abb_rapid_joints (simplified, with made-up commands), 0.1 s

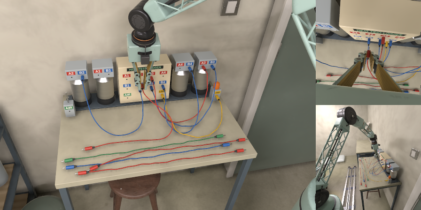R joints 45 34 90 -12 49 55, 599 -646 176, -2 -20 -98, -100 5 1, 12. Torso joints 15. Base. Camera 772 299 847, -20 -75 -63, -97 22 4
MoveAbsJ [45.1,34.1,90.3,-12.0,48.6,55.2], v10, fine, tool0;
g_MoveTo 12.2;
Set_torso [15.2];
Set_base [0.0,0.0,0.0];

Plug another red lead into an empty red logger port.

MoveAbsJ [46.4,35.2,89.1,-12.2,47.0,52.0], v200, fine, tool0;
g_MoveTo 0.0;
Set_base [0.0,-0.1,0.0];
